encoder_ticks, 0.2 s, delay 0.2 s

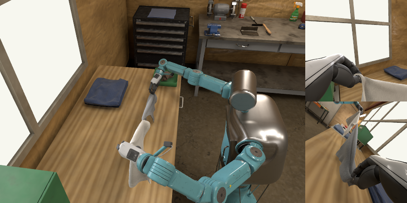R joints 98 38 -75 10 132 -91 -93, 640 -410 930, 14 28 -95, 41 86 31, 0, tips 16 42 123, 22 56 125, 4 57 125. L joints 112 51 -37 52 96 -83 10, 619 393 1272, 24 -68 -70, -93 3 -36, 0, tips 17 -41 124, 22 -54 125, 5 -53 124. Torso joints 210. Base. Camera 447 947 1979, 11 -76 -64, -99 -15 1
3165,2476,1198,2157,3548,1008,991,0,16,42,123,22,56,125,4,57,125,3327,2631,1623,2641,3143,1106,2159,0,17,-41,124,22,-54,125,5,-53,124,210,0,0,2048

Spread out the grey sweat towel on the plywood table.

3165,2479,1197,2160,3546,1009,991,0,21,77,103,19,31,113,5,44,119,3337,2636,1627,2620,3143,1093,2140,0,21,-77,103,19,-30,112,5,-44,118,210,0,0,2048
